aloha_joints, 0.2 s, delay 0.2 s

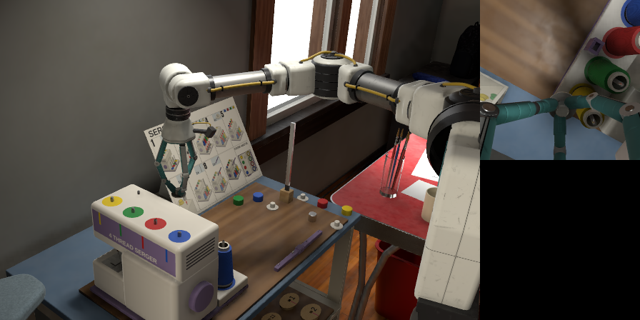R joints 87 39 -91 82 88 -87 -33, 670 -253 984, 0 0 -100, 24 97 0, 10, tips 0 -9 199, 11 6 199, -10 6 199. Torso joints 430. Base. Camera 67 786 1668, 35 -83 -44, -91 -41 4
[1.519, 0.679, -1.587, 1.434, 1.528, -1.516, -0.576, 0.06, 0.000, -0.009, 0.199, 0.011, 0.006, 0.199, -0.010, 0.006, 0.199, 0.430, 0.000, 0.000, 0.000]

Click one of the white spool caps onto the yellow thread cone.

[1.502, 0.532, -1.575, 1.312, 1.516, -1.516, -0.551, 0.00, 0.000, 0.001, 0.195, -0.004, -0.002, 0.193, 0.005, -0.001, 0.193, 0.430, 0.000, 0.000, 0.000]
